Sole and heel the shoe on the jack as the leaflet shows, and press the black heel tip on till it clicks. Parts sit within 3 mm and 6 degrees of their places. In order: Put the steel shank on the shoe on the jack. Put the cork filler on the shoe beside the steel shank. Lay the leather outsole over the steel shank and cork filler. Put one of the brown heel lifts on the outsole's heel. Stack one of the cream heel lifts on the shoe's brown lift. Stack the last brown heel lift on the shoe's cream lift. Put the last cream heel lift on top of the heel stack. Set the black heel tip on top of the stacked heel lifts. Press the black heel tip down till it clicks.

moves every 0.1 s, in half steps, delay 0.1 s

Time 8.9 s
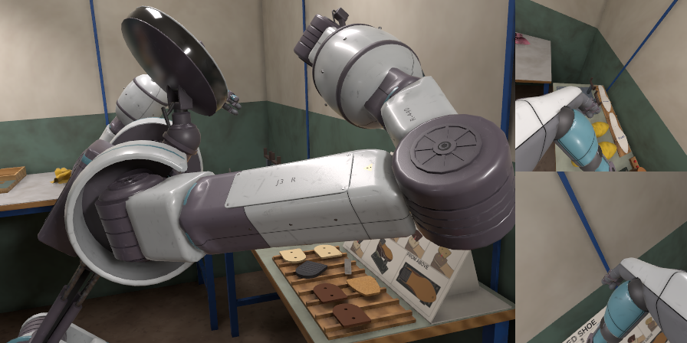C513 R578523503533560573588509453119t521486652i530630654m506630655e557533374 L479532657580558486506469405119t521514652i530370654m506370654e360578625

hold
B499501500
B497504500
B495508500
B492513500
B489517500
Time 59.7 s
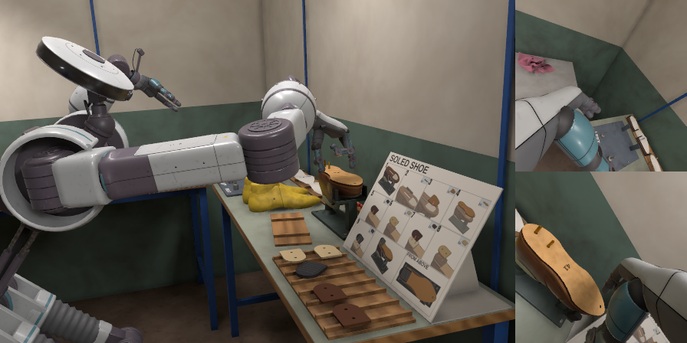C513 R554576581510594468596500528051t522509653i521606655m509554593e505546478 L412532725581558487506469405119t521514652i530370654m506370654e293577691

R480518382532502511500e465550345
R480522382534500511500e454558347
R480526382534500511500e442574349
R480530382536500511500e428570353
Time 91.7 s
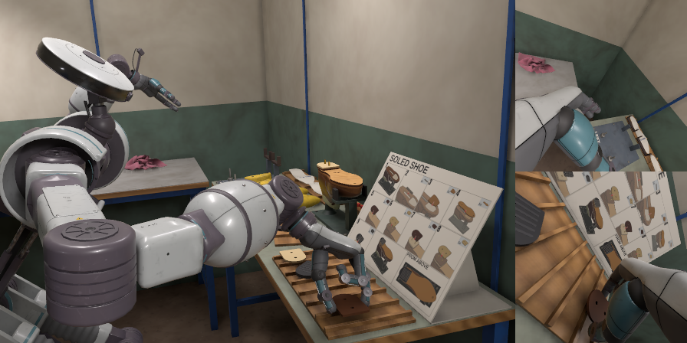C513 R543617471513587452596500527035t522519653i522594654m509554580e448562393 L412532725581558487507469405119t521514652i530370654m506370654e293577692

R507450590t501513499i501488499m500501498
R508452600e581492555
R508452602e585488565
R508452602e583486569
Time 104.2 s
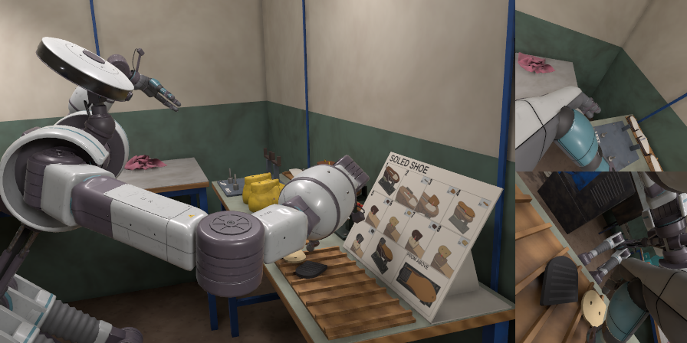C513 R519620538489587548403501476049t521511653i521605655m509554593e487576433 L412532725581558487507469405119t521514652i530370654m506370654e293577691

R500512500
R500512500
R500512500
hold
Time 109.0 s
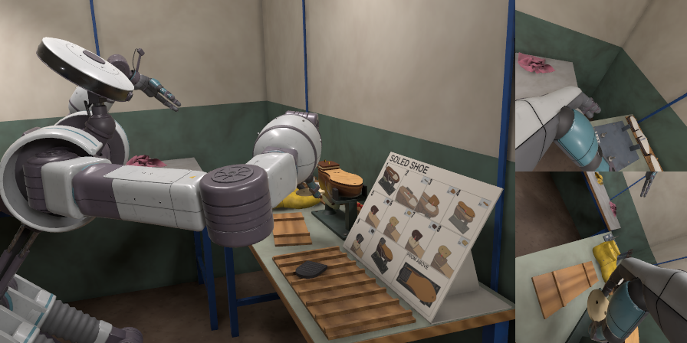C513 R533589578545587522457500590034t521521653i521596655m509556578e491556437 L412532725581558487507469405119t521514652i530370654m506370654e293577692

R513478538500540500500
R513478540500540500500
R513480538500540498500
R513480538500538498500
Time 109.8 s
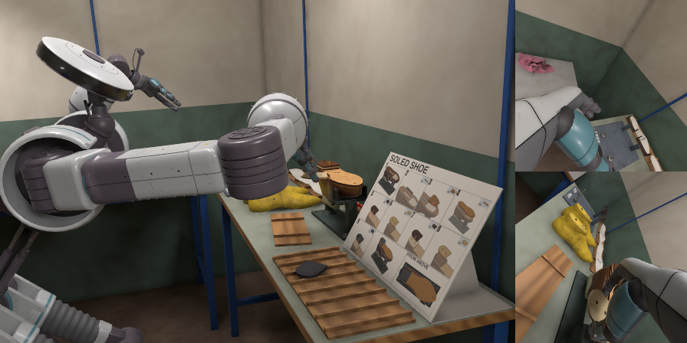C513 R539580593549587493514500599034t521521653i521596655m509556578e500540458 L412532725581558487507469405119t521514652i530370654m506370654e293577691

R515480542500538498500
R515480542500538498500
R515480542500540498500
R515480542500540498500e509466584
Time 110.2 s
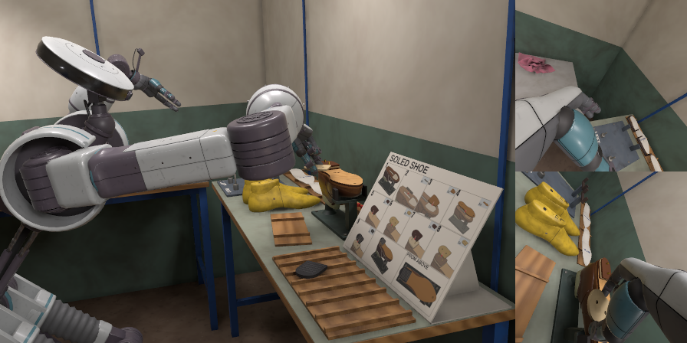C513 R542576601545587481541499591034t522521653i521596655m509556578e503535473 L412532725580558487507469405119t521514652i530370654m506370654e293577691

R517482544498538500500
R517482544498538500500
R519484546498540500500
R519482548500540498500
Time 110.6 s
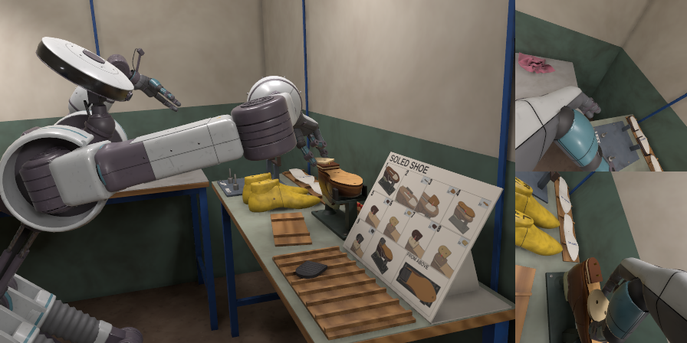C513 R545573610537588469564500577034t522521653i521596655m509556578e504530491 L412532725580558487507469405119t521514652i530370654m506370654e293577691

R521482550498538498500
R521484552498538498500e490478602
R521488554498538498500e486482606
R521490556500538498500e482488606
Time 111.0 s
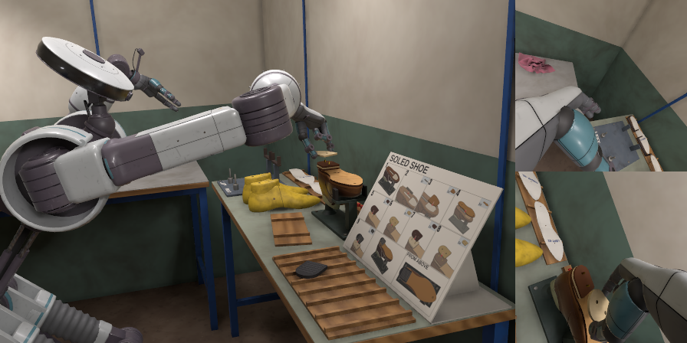C513 R549570618528587461581501559034t522521653i521596655m509556578e503527506 L412532725580558487507469405119t521514652i530370654m506370654e293577691

R523498558500538500500e478496614
R525510558498538500500
R523522554498534498500
R517536538498524498500
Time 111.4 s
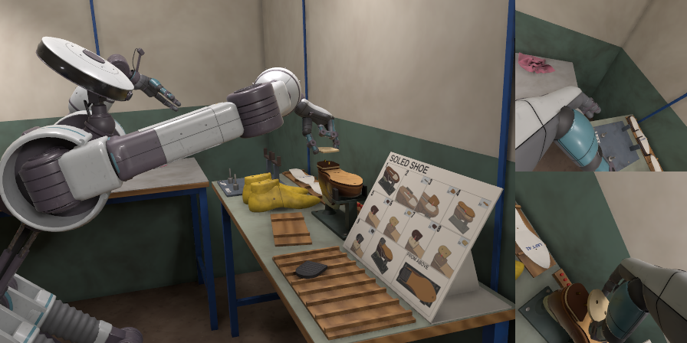C513 R553570629516587454594501535034t522521653i521596655m509556578e499526529 L412532725580558487507469405119t521514652i530370654m506370654e293577691

R510538520500514498500
R504526504
hold
hold
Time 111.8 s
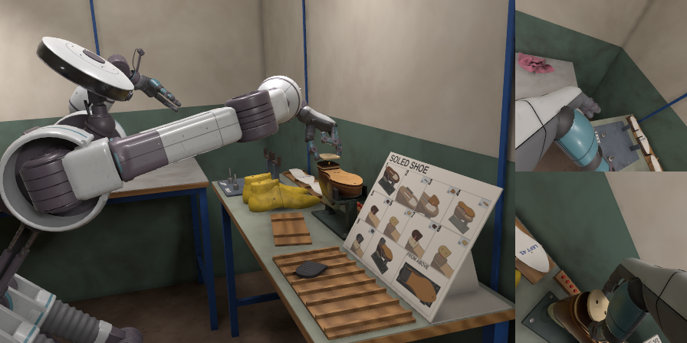C513 R555576633512587453597501526034t522521653i521596655m509556578e497530539 L412532725580558487507469405119t521514652i530370654m506370654e293577691

hold
hold
R498504502
R498508500500498500500
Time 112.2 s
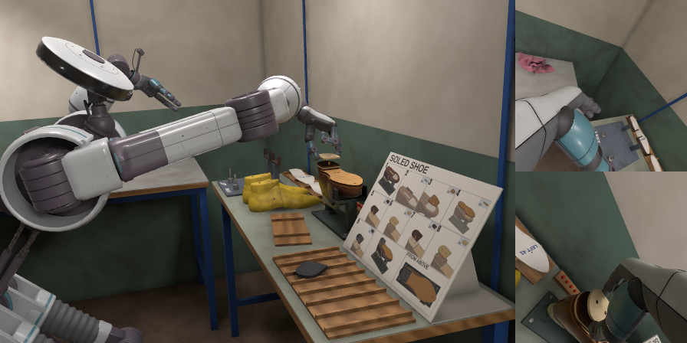C513 R554576633512587453596501526034t522521653i521596655m509556578e497531539 L412532725581558487507469405119t521514652i530370654m506370654e293577691

R496512500
R496512500
R496512500
R500510500
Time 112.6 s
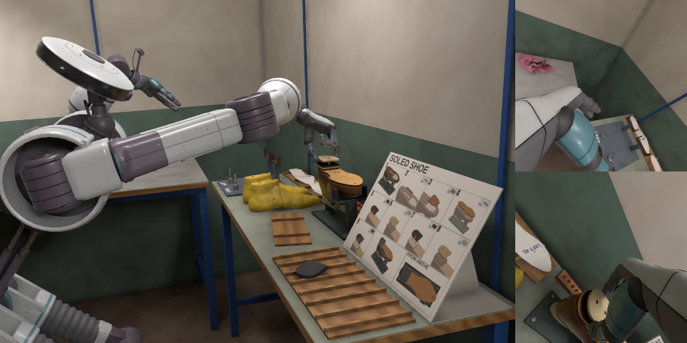C513 R554579633513587453596501527034t522521653i521596655m509556578e497531539 L412532725581558487507469405119t521514652i530370654m506370654e293577691

R500510500
R500510500
R500510500
R500508500
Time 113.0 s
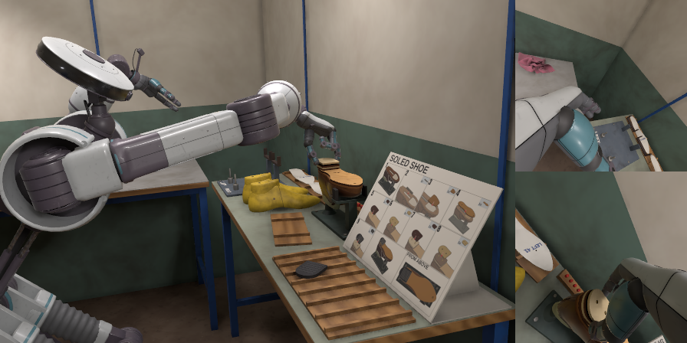C513 R554581633513587453596501527034t522521653i521596655m509556578e497533539 L412532725581558487507469405119t521514652i530370654m506370654e293577691

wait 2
R500500500
hold
Rt502508499i501492499
Rt500502500i500498500
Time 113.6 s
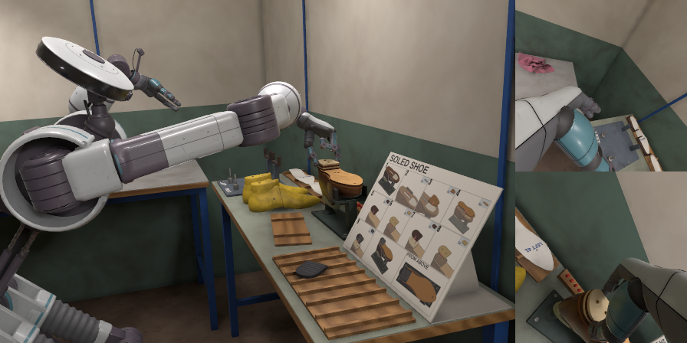C513 R554581633513587453596501527034t522521653i521596655m509556578e497533539 L412532725581558487507469405119t521514652i530370654m506370654e293577691

Rt500499500i500501500
hold
Rt500499500i500501500
Rt500499500i500501500
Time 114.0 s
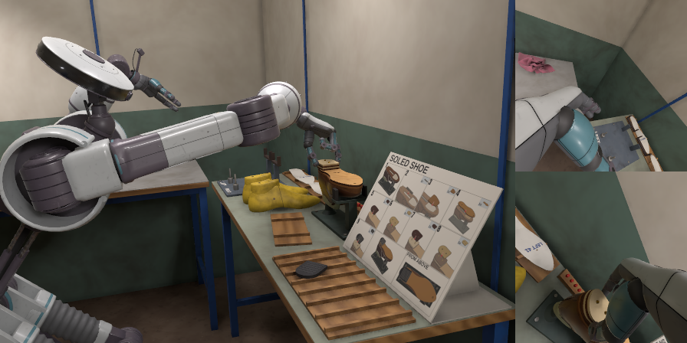C513 R554581633513587453596501527037t522520653i521598655m509556578e497533539 L412532725581558487507469405119t521514652i530370654m506370654e293577691

Rt500496500i500504500
Rt499492500i500507500m500499505
Rm500499507
Rt500495500i500503500m500501509
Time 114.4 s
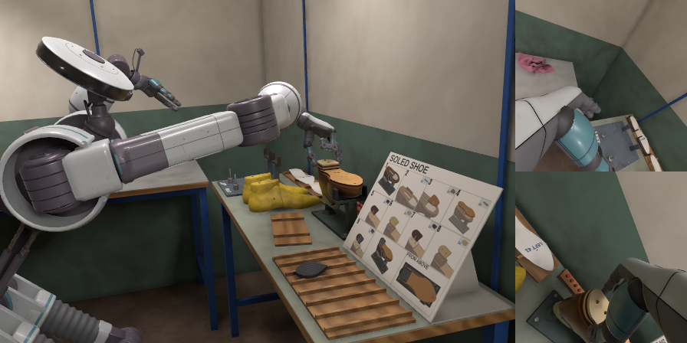C513 R554581633513587453596501527046t521513653i521604655m509554582e497533539 L412532725581558487507469405119t521514652i530370654m506370654e293577691

Rm500500508
Rm500500507
hold
Rm500500503
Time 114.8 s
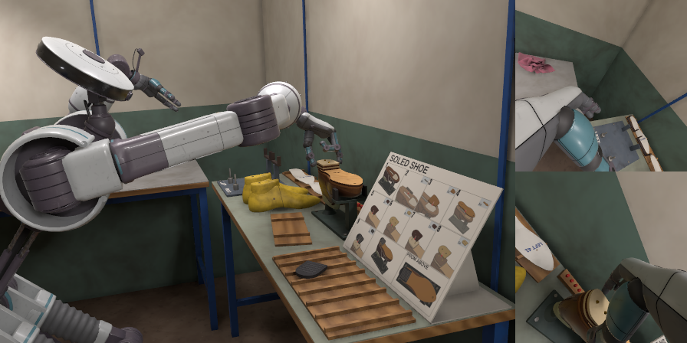C513 R554581633513587453596501527048t522511653i521605655m509555591e497533539 L412532725581558487507469405119t521514652i530370654m506370654e293577691

hold
hold
R498482494500496498500t500501500i500499500e500482488 Le500500500
R496462484500492498500t500503500e504470472
R491452458500482498500t500507500i501495500m500500498e515466430
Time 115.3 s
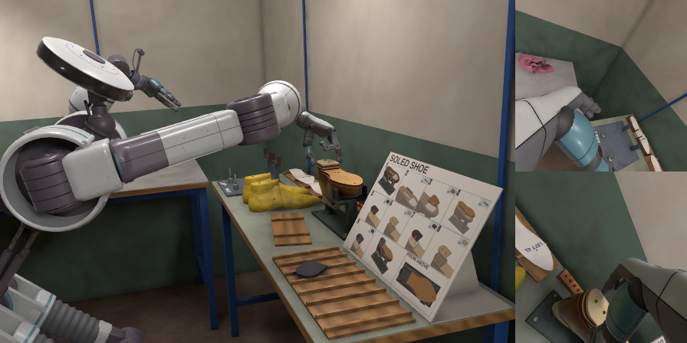C513 R553579633514587453596500529048t522512653i521605655m509555593e498532538 L412532725581558487507469405119t521514652i530370654m506370654e293577691

R485462432498472500500t500501500i500499500m499500500e524472396
R483478414496464500500e526478370
R481490410496462500500m500500501
R479502412496462500500
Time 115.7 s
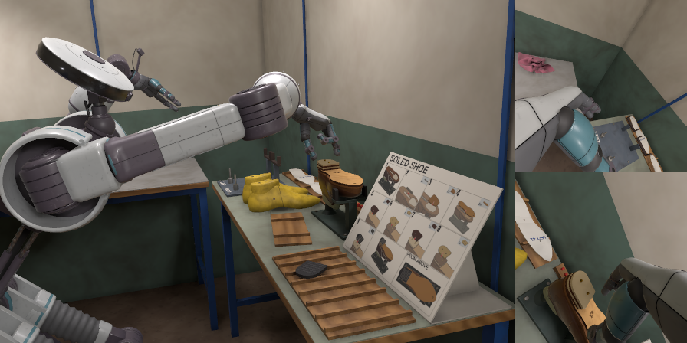C513 R551572619525586455588499548045t522514653i521603655m508555593e501526520 L412532725581558487506469405119t521514652i530370654m506370654e293577691

R479508416498460500500
R481516420496460500500e504510370
R483516422496462500500
R483516426498462498500
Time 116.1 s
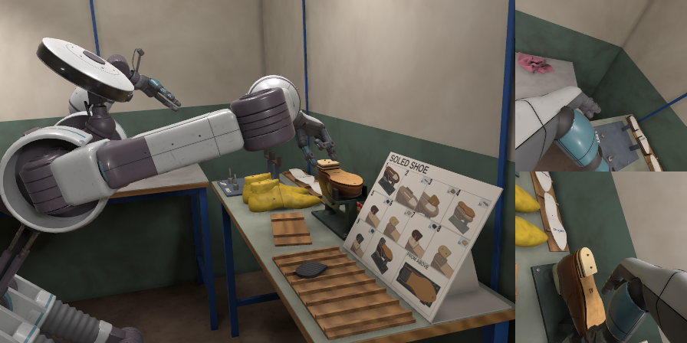C513 R547574601540584463569499573045t522513653i521603655m509555593e504527487 L412532725581558487506469405119t521514652i530370654m506370654e293577691

R483520426498460498500
R483522428498460498500
R485522430498460500500e476524388
R485522432498460498500e470524392
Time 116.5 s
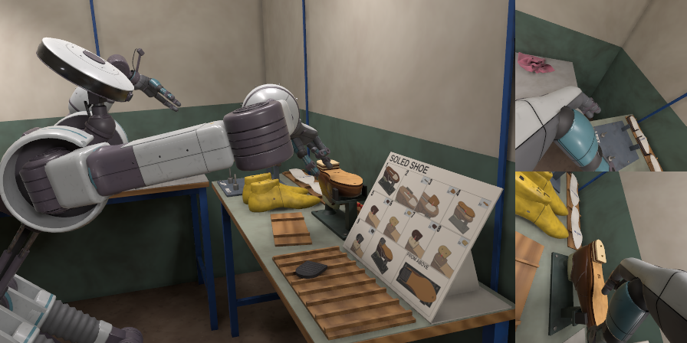C513 R544578587551582475546499589046t522513653i521603655m509555593e500533463 L412532725581558487506469405119t521514652i530370654m506370654e293577691

R487520432498462498500e464520391
R485526432498462498500
R489520434500460498500
R487526434500460498500
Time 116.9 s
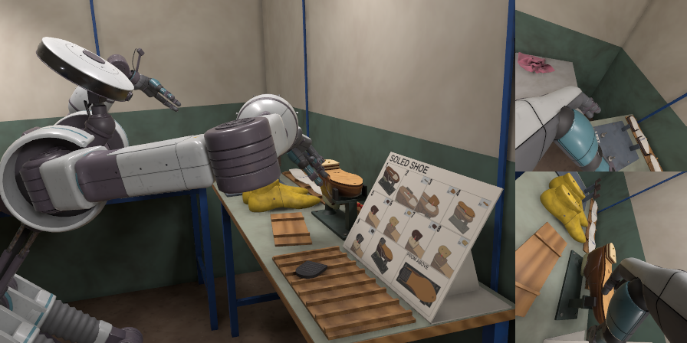C513 R541581576558581487523499597046t522513653i521603655m509555593e495536447 L412532725581558487506469405119t521514652i530370654m506370654e293577691

R489526434500460498500
R487528434500460498500
R489528434500460498500e445520421
R489530432498460498500e445518427
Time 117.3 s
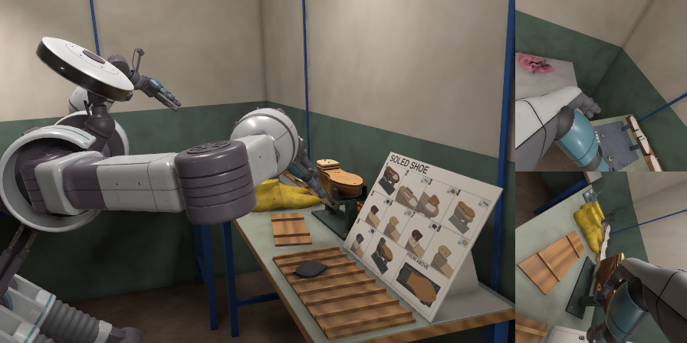C513 R539586564561579504495499600046t522513653i521603655m509555593e485543427 L412532725581558487506469405119t521514652i530370654m506370654e293577691

R489530432500460498500e445516435
R487532432500460498500e447526441
R489530432500460498500
R489538430500460498500
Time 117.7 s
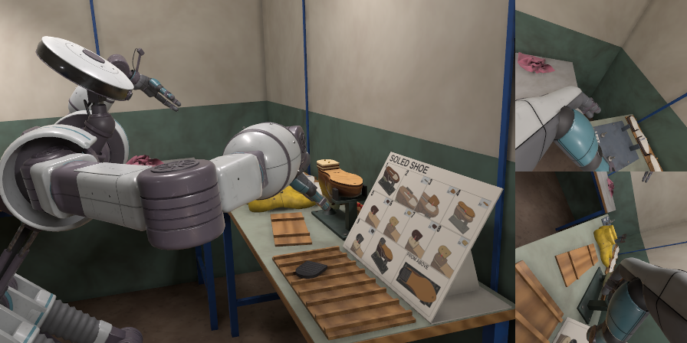C513 R536593549560577523464500593046t522513653i521603655m509555593e470549410 L412532725581558487506469405119t521514652i530370654m506370654e293577691

R491538430502460498500
R489542428502460500500
R489544426502460500500
R489548424502460498500e464530473
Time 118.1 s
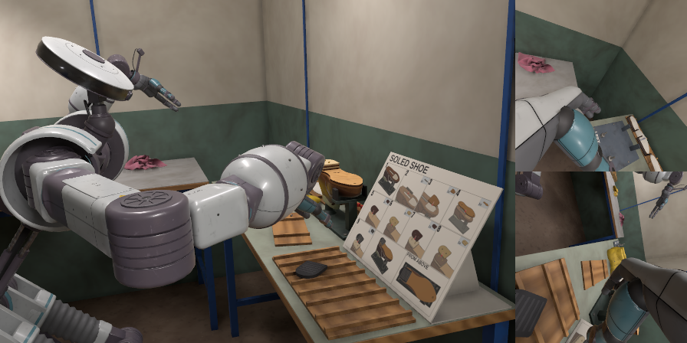C513 R533600535553575540440500580046t522513653i521603655m509555593e461558402 L412532725581558487506469405119t521514652i530370654m506370654e293577691

R489554426502460498500e470526478
R491556432500464498500e478522484
R491556442500470500500e484522490
R493552460500480500500e490518494
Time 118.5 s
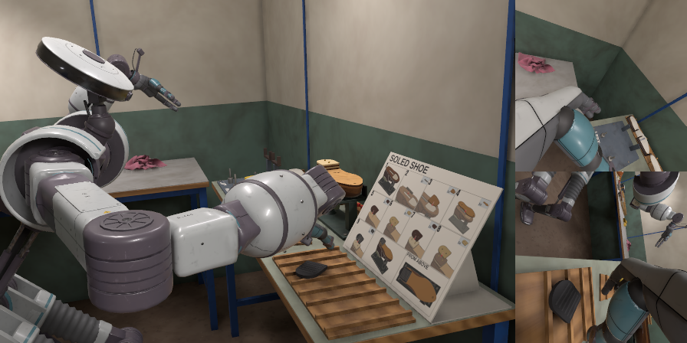C513 R531610523544573552423501564046t522513653i521603655m509555593e456561398 L412532725581558487506469405119t521514652i530370654m506370654e293577691

R496544478e496510498
R498528492498496502500
hold
R502500500498500500500
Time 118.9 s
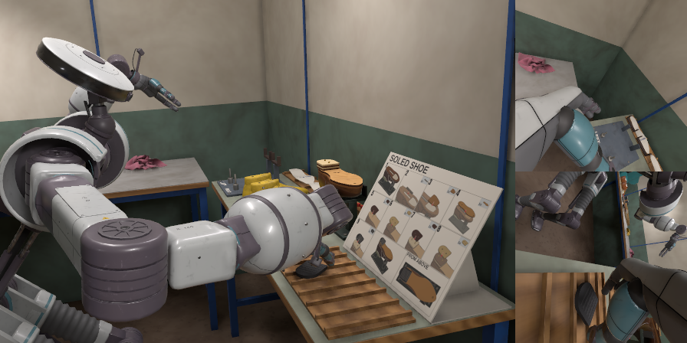C513 R530617519540573555419500558046t522513653i521603655m509555593e454564397 L412532725581558487507469405119t521514652i530370654m506370654e293577691

R500500500
hold
hold
R498504500
R496510500
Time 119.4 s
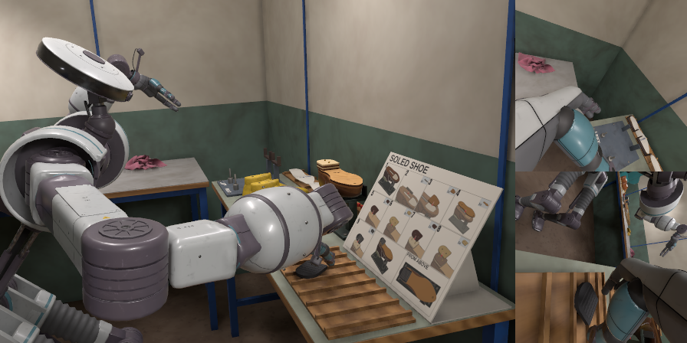C513 R530617519540574554419501559046t522513653i521603655m509555593e455564398 L412532725581558487507469405119t521514652i530370654m506370654e293577691

R496512498498502500500
R498512498
R500510498
R500512500
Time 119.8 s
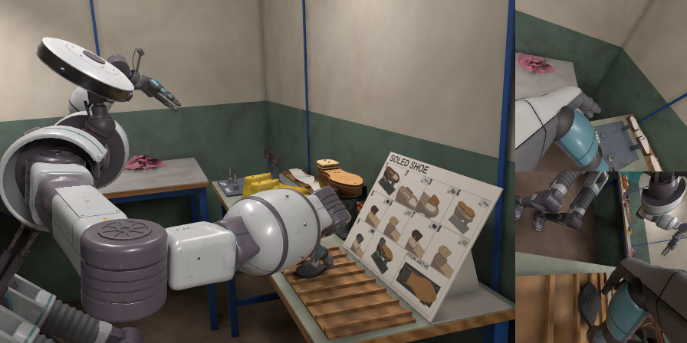C513 R529619519541574553420501559046t522513653i521603655m509555593e454564397 L412532725581558487507469405119t521514652i530370654m506370654e293577691

R500512500
R500512500
R500512500
hold
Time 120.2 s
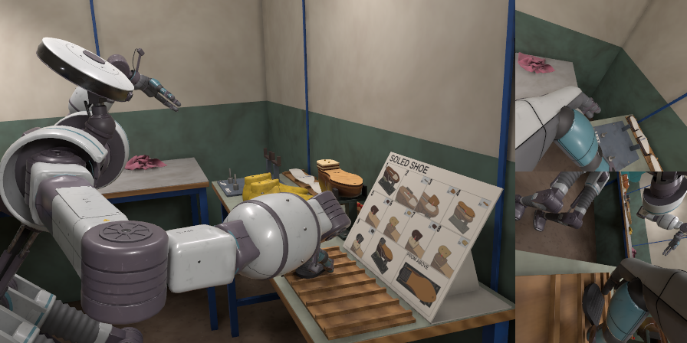C513 R529621519541574553420501559046t522513653i521603655m509555593e454565397 L412532725581558487507469405119t521514652i530370654m506370654e293577691

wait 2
Rt500502500i500499500
Rt500505500i500496500
hold
Rt500505500i500496500
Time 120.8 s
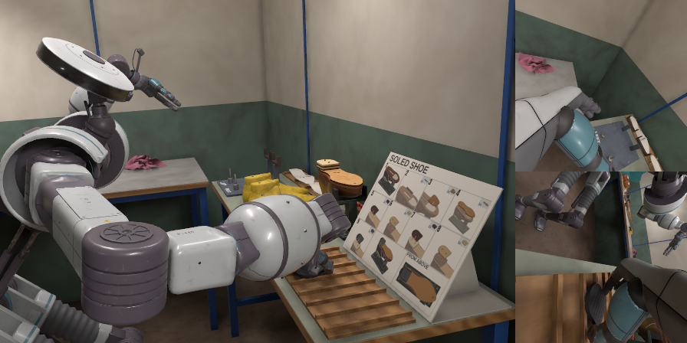C513 R529622519541574553420502559042t521516653i521601655m509555593e454565397 L412532725581558487507469405119t521514652i530370654m506370654e293577691

Rt500504500i500495500
Rt500504500i500495500
Rt500499500i500499500
Rt501503500i501496500m500500499
Rt501508499i501492499m500500496
Rt501512498i501488498
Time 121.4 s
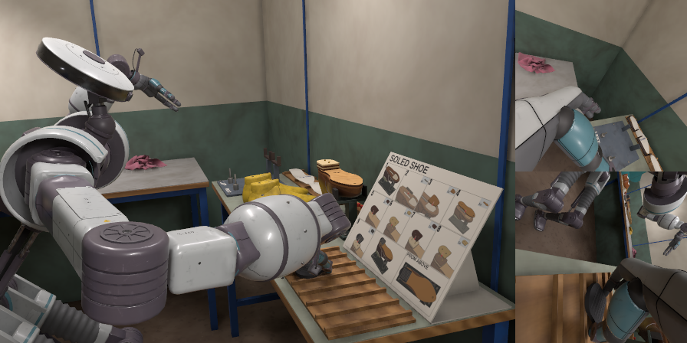C513 R529622519541574553420501559037t521519653i521597655m509555593e454565397 L412532725581558487507469405119t521514652i530370654m506370654e293577691

Rm500500496
Rt500513499i501488499m500500496
Rm500500496
Rm500500496
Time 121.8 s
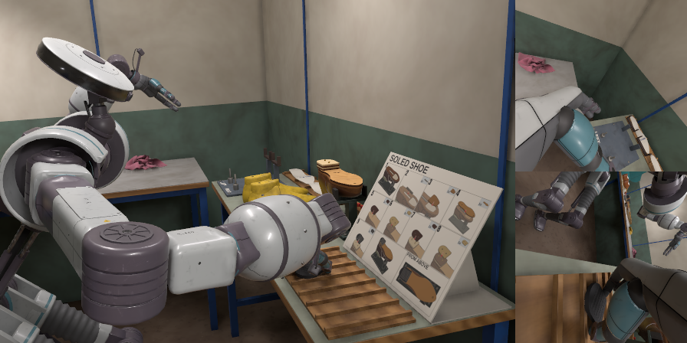C513 R529622519541574553420501559035t521521653i521596655m509555587e454565397 L412532725581558487507469405119t521514652i530370654m506370654e293577691

Ri502487498m500500496
R500496500
R500478504500504500500m500500496
R502458512500510500500
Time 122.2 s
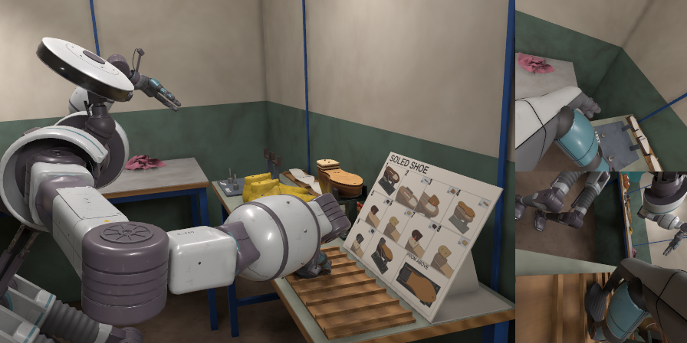C513 R529622519541574553420501559034t521520653i522595655m509555582e454565397 L412532725581558487507469405119t521514652i530370654m506370654e293577691

R504440530500518500500
R507430548502528500500t501512498m500501498e508472504
R509432560500536500500
R511438566500538500500
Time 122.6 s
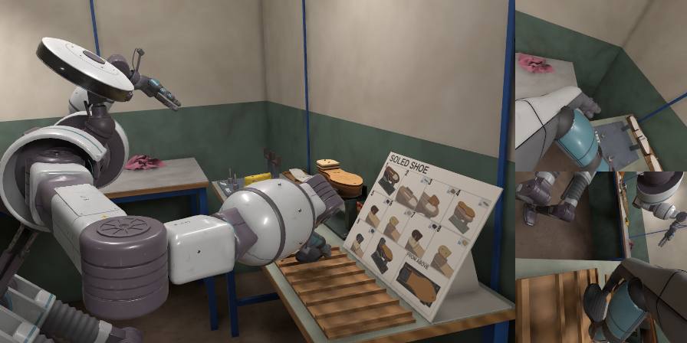C513 R531610525548574546430501571035t521520653i522595655m509555579e456560398 L412532725581558487507469405119t521514652i530370654m506370654e293577691

R511446568500540500500
R513452568502540500500
R511456568502540500500e539458531
R511460568502540498500
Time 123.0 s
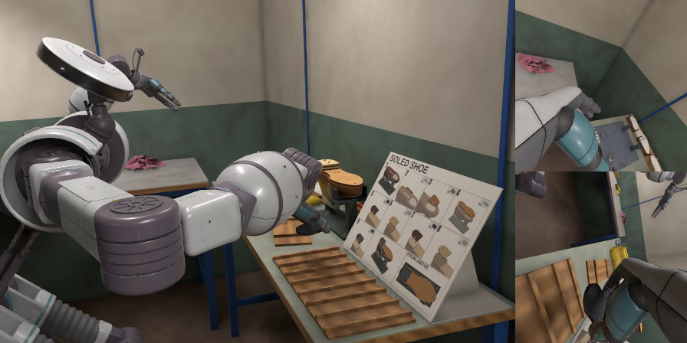C513 R533600537557575533449501586035t521520653i522595655m509556578e461556402 L412532725581558487507469405119t521514652i530370654m506370654e293577691

R511462566500540498500
R511468566500540500500
R515468566500540498500
R513470566502540498500
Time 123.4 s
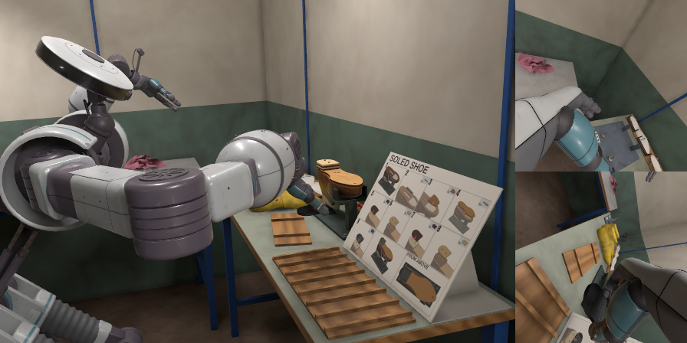C513 R536592549564575516475501597035t521520653i522595655m509556578e471548411 L412532725580558487507469405119t521514652i530370654m506370654e292577691

R513470564502540498500e561480575
R515470564500540498500
R515472566500540498500
R515474566500540498500
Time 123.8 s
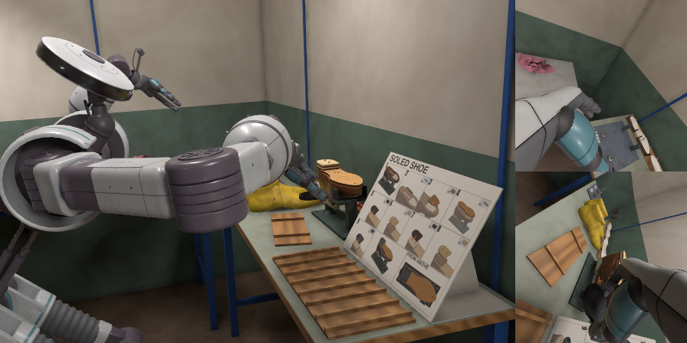C513 R539586562566575498502500600035t521520653i522595655m509556578e483544425 L412532725580558487507469405119t521514652i530370654m506370654e293577691

R515476564500540498500
R515476564500540500500e554472613
R515476566498542500500e548464615
R515478568498542498500e544470621
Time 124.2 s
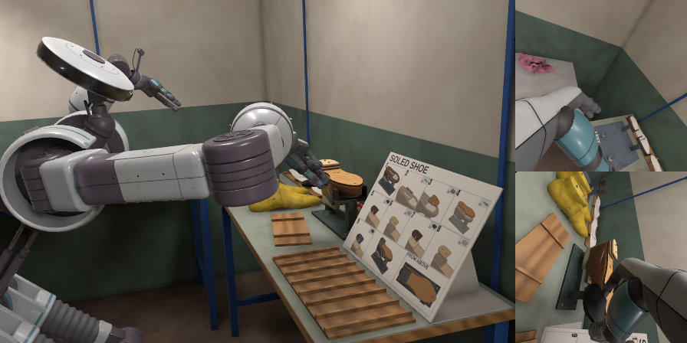C513 R542581574563575481530499595035t521520653i522595655m509556578e495540445 L412532725580558487507470405119t521514652i530370654m506370654e293577692

R517474570498540498500e538470625
R517484568498540500500e530476626
R519478570500540498500e522472628
R517482570498540498500e516478630
